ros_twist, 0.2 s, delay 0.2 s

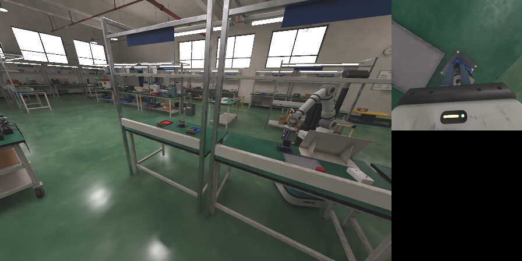R 234 -492 955, 8 -22 -97, -95 -33 0, 14. Base. Camera 1557 -1317 1492, -93 -8 -37, -10 99 3

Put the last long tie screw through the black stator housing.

twist: {linear: {x: 0.151, y: 0.152, z: 0.040}, angular: {x: -0.01, y: -0.01, z: 0.39}}
gripper: {position: 0.014}
cmd_vel: {linear: {x: 0.000, y: 0.000}, angular: {z: 0.00}}
